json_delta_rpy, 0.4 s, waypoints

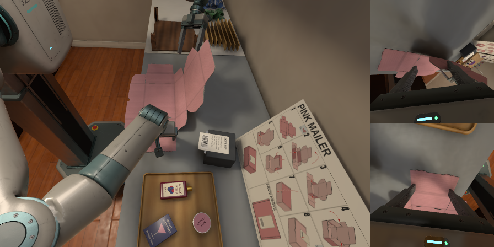R 460 -225 18, -1 34 -94, -100 -2 0, 111. L 596 191 151, -22 -69 -69, 71 -60 37, 100. Base. Camera 511 -610 660, 8 58 -81, 100 -5 6

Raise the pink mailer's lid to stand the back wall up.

{"right": {"position": {"x": -0.8, "y": 0.1, "z": -15.4}, "rotation": {"roll": -0.4, "pitch": -0.1, "yaw": -1.0}}, "left": {"position": {"x": 20.7, "y": 2.9, "z": -5.1}, "rotation": {"roll": -2.8, "pitch": -15.0, "yaw": -14.6}, "grip": 0.70}, "base": {"forward": 0.1, "left": -0.1, "turn_left": 0.0}}
